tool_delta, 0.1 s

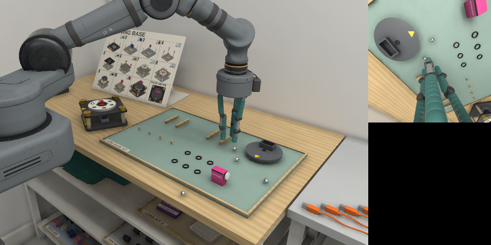R 144 459 870, -1 100 0, -46 -1 -89, 26. Camera 1319, 0 43 90, 100 -1 0

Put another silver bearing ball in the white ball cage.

R514499507501501500500
